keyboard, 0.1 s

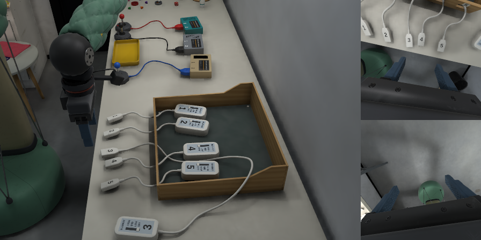R -822 413 478, 0 100 0, -100 0 -8, 110. L -237 589 688, 0 100 0, 8 0 -100, 70. Camera 716, -2 63 77, 100 3 0

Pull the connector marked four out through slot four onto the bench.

esc
